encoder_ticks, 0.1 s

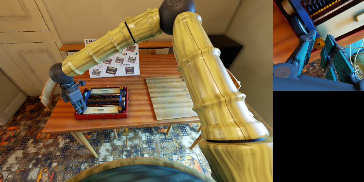R joints 117 2 67 104 -67 -63 -38, 564 241 862, 0 1 -100, -77 -64 -1, 22. Torso joints 522. Base. Head -8 44. Camera 131 -12 1373, 71 -11 -70, -15 -99 0
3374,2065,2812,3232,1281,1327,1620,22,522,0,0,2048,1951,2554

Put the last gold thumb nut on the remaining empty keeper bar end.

3374,2062,2810,3232,1282,1327,1622,0,521,0,0,2048,1951,2554
